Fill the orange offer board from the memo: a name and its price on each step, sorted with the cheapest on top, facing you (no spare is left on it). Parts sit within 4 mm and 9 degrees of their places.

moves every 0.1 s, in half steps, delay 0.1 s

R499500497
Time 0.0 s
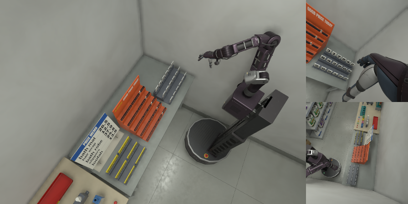C563 R588744447500600500426500567081t513490603i518589604m503590605r489590602l476588586e672693447

hold
Ri501500500r500491501l500498501
Rm501500500r500464495l502480506
Ri502500500m502500500r502446473l505455497
Rr502457456l506449473
Rl503468461
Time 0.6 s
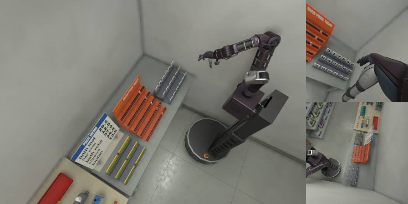C563 R588744447500600500426500567081t513490603i519589604m504590605r490553596l478565591e672693447

Rl502490471
Rl500500486
Rr500500496
R499496497r500501497l500501497
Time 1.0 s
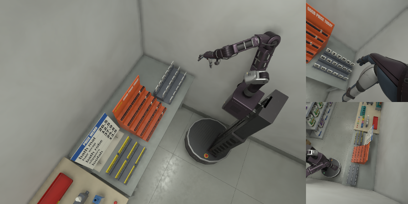C563 R588744447500600500426500567081t513489603i520589604m505590605r491533559l482532553e672693447

R499488497r500501497l500500499e500488500
R499478497e500476500
R499468497e500464500
R499458497e500458500
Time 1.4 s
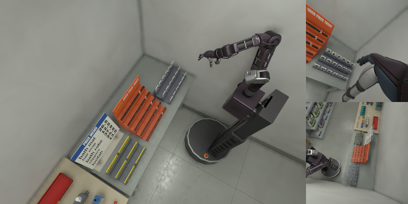C563 R588742447500600500426500567081t513489603i520589604m505590605r491534556l482533550e672691447

R499446497e500454500
R499442497e500454500
R496448499e500456500
R496454499e500456500
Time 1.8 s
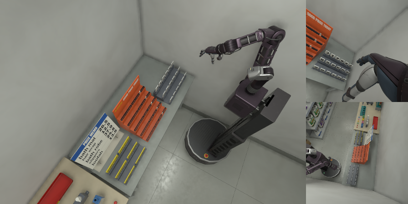C563 R588730447500600500426500567081t513489603i520589604m505590605r491534556l482532550e672680447

R499458497e500458500
R499460497e500458500
R499462497e500458500
R499460497e500458500
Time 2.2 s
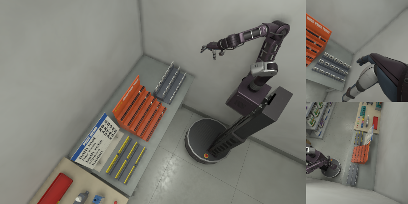C563 R588722447500600500426500567081t513489603i520589604m505590605r491534556l482532550e672673447

R499458497e500456500
R499456497e500456500
R499456497e500456500
R499456497e500456500
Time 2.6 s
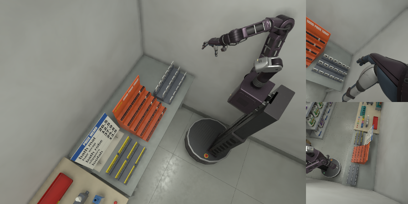C563 R588714447500600500426500567081t513489603i520589604m505590605r491534556l482532550e672664447

R499454497e500456500
R499456497e500456500
R497456497e500456500
R497458497e498456499
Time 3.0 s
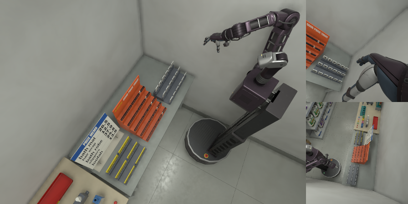C563 R588704447500600500426500567081t513489603i520589604m505590605r491534556l482532550e672655447

R499458497e500458500
R499460497e500458500
R499466497e500456500
R499478497e498466499
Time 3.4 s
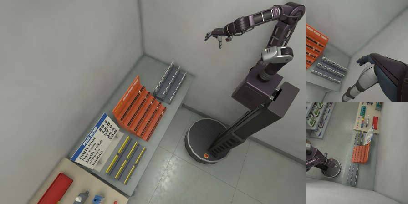C563 R588696447500600500426500567081t513489603i520589604m505590605r491534556l482532550e672646447

Re498482499
hold
hold
hold
